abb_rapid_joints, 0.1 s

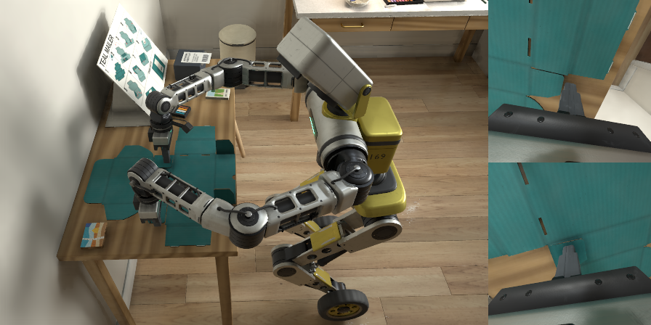R joints 88 16 -81 61 91 -89 47, 562 -64 20, 1 17 -99, 3 99 17, 0. L joints 91 27 -84 62 88 -96 34, 568 191 29, 0 0 -100, 3 100 0, 0. Torso joints 209. Base. Camera 357 860 985, -4 -68 -73, -100 6 0
T_ROB_R: MoveAbsJ [88.0,16.0,-81.3,61.0,90.7,-88.9,46.6], vmax, fine, tool0;
T_ROB_R: g_MoveTo 0.0;
T_ROB_L: MoveAbsJ [90.9,27.1,-84.3,62.3,88.0,-96.0,33.7], vmax, fine, tool0;
T_ROB_L: g_MoveTo 0.0;
Set_torso [208.9];
Set_base [0.0,0.0,0.0];

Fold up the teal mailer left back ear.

T_ROB_R: MoveAbsJ [87.4,15.8,-81.7,60.7,90.4,-88.4,46.4], vmax, fine, tool0;
T_ROB_R: g_MoveTo 0.5;
T_ROB_L: MoveAbsJ [89.7,27.0,-84.4,62.2,87.4,-95.0,33.6], vmax, fine, tool0;
T_ROB_L: g_MoveTo 1.3;
Set_base [-0.1,0.0,0.0];
